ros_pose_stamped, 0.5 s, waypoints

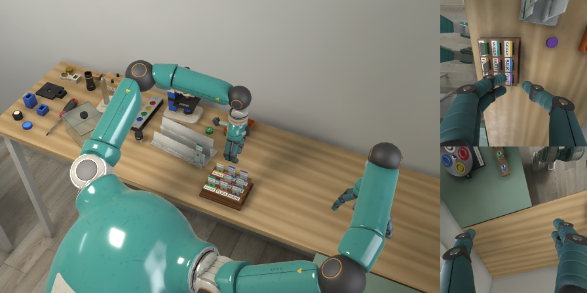R 435 -423 1080, 0 0 -100, 0 100 0, 126, tips 0 -75 146, 12 74 147, -12 74 147. L 503 42 945, -5 -2 -100, 97 22 -5, 25, tips 0 23 145, 12 -20 146, -12 -20 146. Base. Camera -382 -601 2140, 53 43 -73, 63 -78 1
right_pose: {position: {x: 0.4347, y: -0.4226, z: 1.0803}, orientation: {x: 0.001, y: 1.000, z: 0.001, w: 0.000}}
right_gripper: {position: 0.1261}
right_thumb: {thumb_x: 0.0000, thumb_y: -0.0749, thumb_z: 0.1456}
right_index: {index_x: 0.0115, index_y: 0.0736, index_z: 0.1467}
right_middle: {middle_x: -0.0115, middle_y: 0.0736, middle_z: 0.1467}
left_pose: {position: {x: 0.5026, y: 0.0418, z: 0.9451}, orientation: {x: -0.624, y: -0.781, z: 0.025, w: 0.012}}
left_gripper: {position: 0.0255}
left_thumb: {thumb_x: 0.0000, thumb_y: 0.0229, thumb_z: 0.1447}
left_index: {index_x: 0.0115, index_y: -0.0196, index_z: 0.1460}
left_middle: {middle_x: -0.0115, middle_y: -0.0197, middle_z: 0.1464}
base: {forward: 0.0000, left: 0.0000, turn_left: 0.000}

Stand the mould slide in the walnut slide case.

right_pose: {position: {x: 0.4347, y: -0.4222, z: 1.0804}, orientation: {x: 0.001, y: 1.000, z: 0.000, w: 0.000}}
left_pose: {position: {x: 0.4942, y: 0.1992, z: 0.9322}, orientation: {x: -0.666, y: -0.746, z: -0.001, w: -0.005}}
left_gripper: {position: 0.0336}
left_thumb: {thumb_x: 0.0000, thumb_y: 0.0263, thumb_z: 0.1451}
left_index: {index_x: 0.0115, index_y: -0.0249, index_z: 0.1460}
left_middle: {middle_x: -0.0115, middle_y: -0.0247, middle_z: 0.1464}
base: {forward: 0.0000, left: 0.0001, turn_left: 0.000}
